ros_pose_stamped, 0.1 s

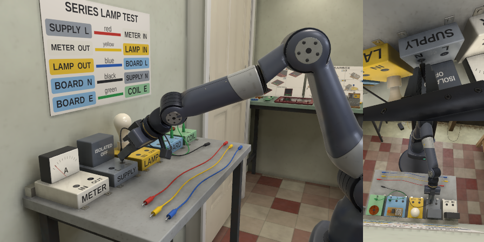R 685 155 69, 74 1 -67, -2 100 -1, 11. Base. Camera 156 805 356, 45 -86 -22, -89 -46 0
pose: {position: {x: 0.6850, y: 0.1551, z: 0.0690}, orientation: {x: -0.010, y: 0.914, z: -0.001, w: 0.406}}
gripper: {position: 0.0106}
base: {forward: 0.0000, left: 0.0000, turn_left: 0.000}

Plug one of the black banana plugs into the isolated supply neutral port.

pose: {position: {x: 0.6846, y: 0.1552, z: 0.0618}, orientation: {x: -0.010, y: 0.915, z: 0.000, w: 0.404}}
gripper: {position: 0.0000}
base: {forward: 0.0000, left: 0.0001, turn_left: 0.000}
